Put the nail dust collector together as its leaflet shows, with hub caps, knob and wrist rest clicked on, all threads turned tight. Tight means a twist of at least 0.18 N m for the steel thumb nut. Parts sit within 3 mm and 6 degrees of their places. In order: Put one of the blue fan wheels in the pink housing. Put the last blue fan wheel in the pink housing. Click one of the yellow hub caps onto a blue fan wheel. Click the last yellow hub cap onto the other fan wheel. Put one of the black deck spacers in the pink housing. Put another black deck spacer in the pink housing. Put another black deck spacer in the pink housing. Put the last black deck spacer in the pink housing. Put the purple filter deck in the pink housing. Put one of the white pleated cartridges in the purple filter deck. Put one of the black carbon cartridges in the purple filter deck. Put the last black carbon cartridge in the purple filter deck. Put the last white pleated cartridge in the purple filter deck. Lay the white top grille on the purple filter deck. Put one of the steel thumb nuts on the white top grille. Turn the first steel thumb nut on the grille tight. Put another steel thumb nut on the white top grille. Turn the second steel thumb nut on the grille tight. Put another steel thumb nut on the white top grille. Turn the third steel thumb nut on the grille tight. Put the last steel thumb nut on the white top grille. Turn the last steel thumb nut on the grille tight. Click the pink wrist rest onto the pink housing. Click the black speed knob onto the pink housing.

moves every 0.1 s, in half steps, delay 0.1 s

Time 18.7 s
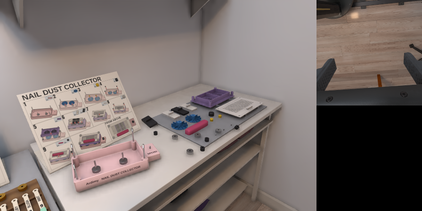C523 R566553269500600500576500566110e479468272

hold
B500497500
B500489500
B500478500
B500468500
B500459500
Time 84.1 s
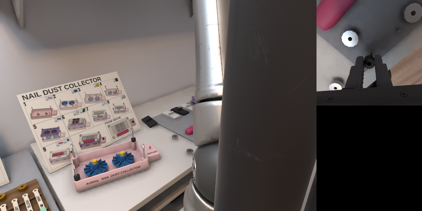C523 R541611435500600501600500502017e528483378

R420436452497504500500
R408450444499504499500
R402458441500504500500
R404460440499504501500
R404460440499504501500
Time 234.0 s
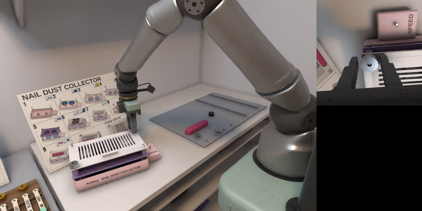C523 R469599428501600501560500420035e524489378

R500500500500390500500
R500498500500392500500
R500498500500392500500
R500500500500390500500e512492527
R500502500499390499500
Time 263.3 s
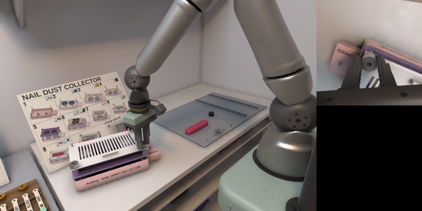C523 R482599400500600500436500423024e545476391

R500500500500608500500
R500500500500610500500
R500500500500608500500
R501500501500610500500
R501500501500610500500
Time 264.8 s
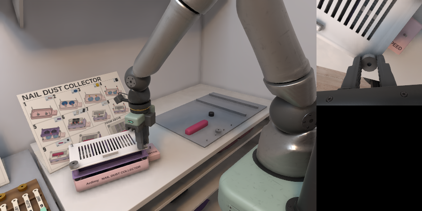C523 R482599400500600500563500578024e540477370

R500500500500610500500
R500500500500610500500e491510464
R500500500499610501500
R500500500500608500500
R500500500500608500500
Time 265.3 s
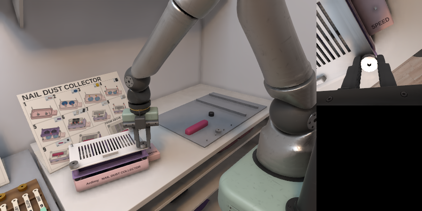C523 R482599400500600500599500483024e538480362

R500500500500610500500e487516457
R500500500500610500500
R500500500500610500500
R500500500500602500500
R500500500500562500500
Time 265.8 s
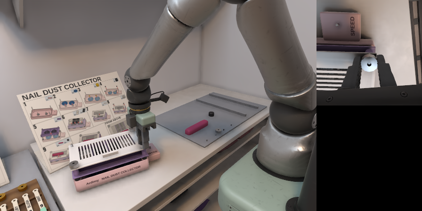C523 R482599400500600500534500406024e534485350

R500500500500520500500
hold
hold
R500500500500500500511
hold
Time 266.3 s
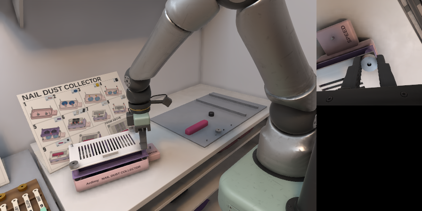C523 R482599400500600500516500401030e534485350

hold
hold
R500500500500474500500
R500500500500430500500e508488523
R500498500500400500500
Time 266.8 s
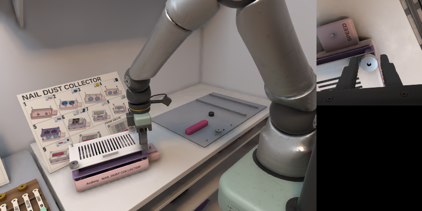C523 R482599400500600500541500409035e534484352

R500498500500392500500
R500498500500390500500
R500500500500390500500
R500500500500390500500
R500500500500390500500e508490531
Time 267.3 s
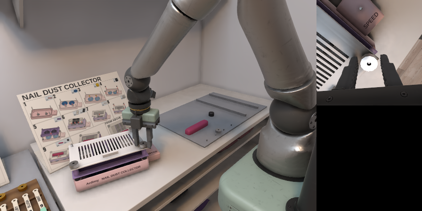C523 R482599400500600500600500491035e538479364

R500500500500392500500
R500500500500392500500
R501500501500392500500
R500500500500390500500
R500500500500390500500
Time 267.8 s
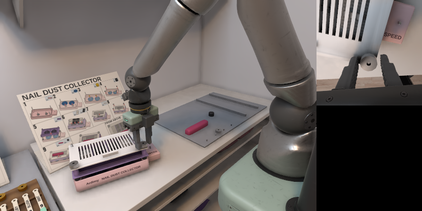C523 R482599400500600500557500582035e541477372

R500500500500390500500e505496523
R500500500500392500500
R500500500500392500500
R500500500500390500500
R500500500500390500500
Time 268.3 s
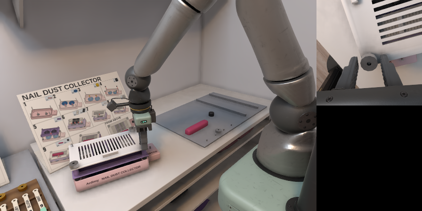C523 R482599400500600500457500590035e543476380

R500500500500392500500
R500498500500390500500e504500516
R500498500500390500500
R500500500500392500500
R500500503500392500500
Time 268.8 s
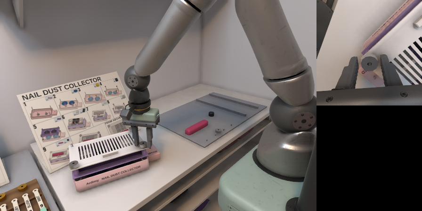C523 R482599400500600499400500507035e544476386

R500500500500390500500
R500500500500390500500
R500502500500390500500
R500500500500416500500
R500500500500462500500
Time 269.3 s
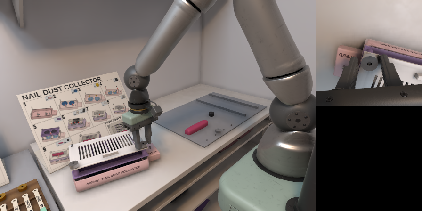C523 R482599400501600500439501421035e545476392

R500500500499492501485
R500500500
R500500500500500500500
hold
R500500500500526500494
R500500500500570500500e496498476
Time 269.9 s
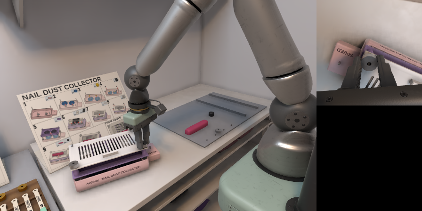C523 R482599400500600500440500420024e545476392

R500500500500600500500
R500500500500610500500
R500500500500610500500
R500500500500610500500
R500500500500610500500
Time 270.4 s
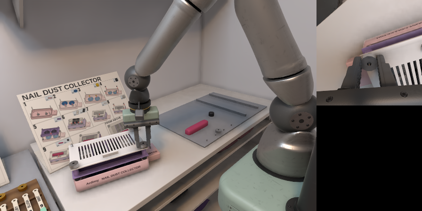C523 R482599400500600500400500504024e544476385

R500500500500608500500
R500500500500610500500
R500500500500610500500e492502472
R500500500500608500500
R500500500500608500500
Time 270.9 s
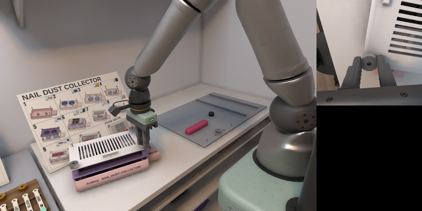C523 R482599400500600500454500589024e542476379

R500500500500610500500
R500500500500610500500
R500500500500610500500
R500500500500610500500e491506467
R500500500500610500500
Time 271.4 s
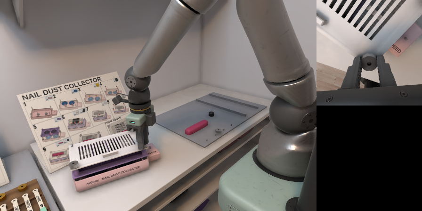C523 R482599400500600500555500584024e540477371

R500500500500610500500
R500500500500610500500
R500500500500610500500e491510464
R500500500500608500500
R501500501500608500500
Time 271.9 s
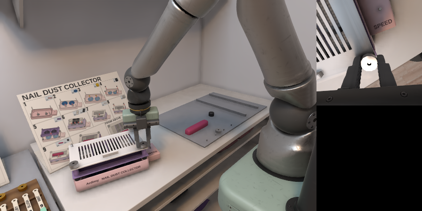C523 R482599400500600500600500493024e538480362

R501500501500610500500e488516459
R501500501500610500500
R501500501500610500500
R501500501500610500500
R500500500500584500500
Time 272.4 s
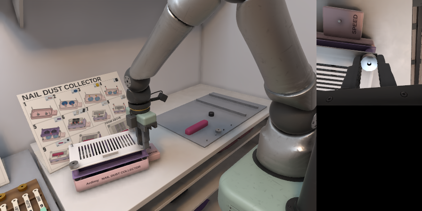C523 R482599400500600500543500410024e534485351

R500500500500540500500
hold
hold
R501500501500498500511
hold
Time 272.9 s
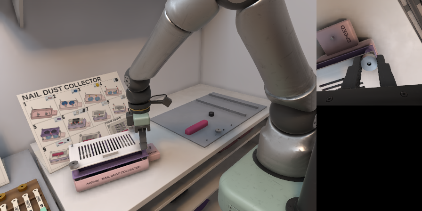C523 R482599400500600500516500401024e533486350

hold
hold
R500500500500492500500
R500500500500454500500
R500500500500412500500e511484529
